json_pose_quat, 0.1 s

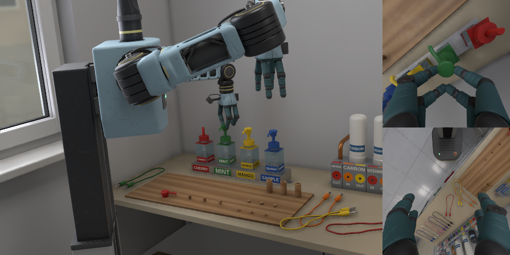R 411 -17 1257, 0 0 -100, 0 100 0, 112, tips 19 -66 131, 19 66 131, -19 66 131, -19 -66 131. L 387 635 1012, 1 0 -100, -26 97 0, 23, tips 19 19 129, 19 -20 131, -19 -5 126, -19 4 125. Base. Camera 112 -1282 1482, 6 97 -24, 99 -8 -8
{"right": {"position": [0.411, -0.017, 1.257], "rotation": [0.001, 0.000, -1.000, 0.001], "gripper": 0.112, "thumb": [0.019, -0.066, 0.131], "index": [0.019, 0.066, 0.131], "middle": [-0.019, 0.066, 0.131], "ring": [-0.019, -0.066, 0.131]}, "left": {"position": [0.387, 0.635, 1.012], "rotation": [0.006, -0.131, 0.991, -0.001], "gripper": 0.023, "thumb": [0.019, 0.019, 0.129], "index": [0.019, -0.020, 0.131], "middle": [-0.019, -0.005, 0.126], "ring": [-0.019, 0.004, 0.125]}, "base": [0.000, 0.000, 0.000]}

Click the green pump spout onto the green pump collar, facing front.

{"left": {"rotation": [0.006, -0.131, 0.991, 0.000], "gripper": 0.008, "thumb": [0.019, -0.019, 0.105], "index": [0.019, 0.032, 0.085], "middle": [-0.019, 0.032, 0.090], "ring": [-0.019, -0.032, 0.091]}}
